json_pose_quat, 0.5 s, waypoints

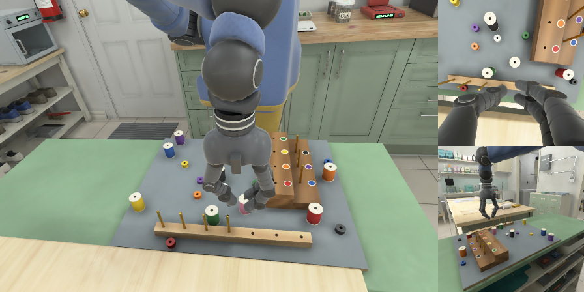R 765 174 125, -5 -1 -100, -24 97 0, 13, tips 0 -18 177, 15 17 178, -15 17 178. Camera 1080 271 509, -73 -30 -61, -32 94 -9
{"arm": {"position": [0.765, 0.174, 0.125], "rotation": [0.027, 0.119, -0.993, 0.003], "gripper": 0.013, "thumb": [0.000, -0.018, 0.177], "index": [0.015, 0.017, 0.178], "middle": [-0.015, 0.017, 0.178]}}

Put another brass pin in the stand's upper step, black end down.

{"arm": {"position": [0.794, 0.151, 0.096], "rotation": [0.033, 0.087, -0.995, -0.035], "thumb": [0.000, -0.019, 0.176]}}
